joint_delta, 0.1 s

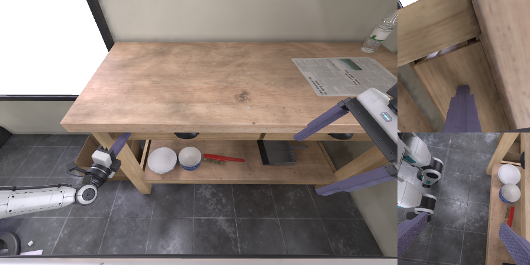R joints 103 86 -97 127 -67 78 -50, 332 -260 246, 1 42 -91, 100 -1 0, 128. L joints 47 55 -108 88 107 56 -132, 558 294 50, 97 -22 -10, 5 -23 97, 0. Torso joints 349. Base. Head 0 52. Camera 145 0 590, 62 0 -79, 0 -100 0

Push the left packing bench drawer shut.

L502497502494501495502500 B500500500 E500500
